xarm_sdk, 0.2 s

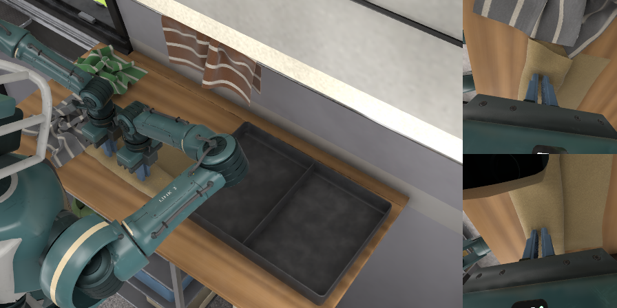R 384 -10 28, 0 1 -100, 100 -1 0, 8. L 391 110 28, 1 0 -100, 100 -1 1, 8. Base. Camera -255 -763 1290, 51 38 -78, 60 -80 0
right.set_servo_cartesian([384.5, -10.0, 27.7, -179.8, -0.4, 89.2])
right.set_gripper_position(62)
left.set_servo_cartesian([391.2, 110.0, 28.4, 179.5, -0.1, 89.3])
left.set_gripper_position(65)
base.move(0.0, 0.0, 0.0)

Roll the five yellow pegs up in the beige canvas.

right.set_servo_cartesian([393.1, -9.8, 25.7, -179.9, -0.4, 89.3])
right.set_gripper_position(71)
left.set_servo_cartesian([399.0, 110.7, 26.4, 179.5, -0.1, 89.5])
left.set_gripper_position(71)
base.move(-0.1, 0.0, 0.0)
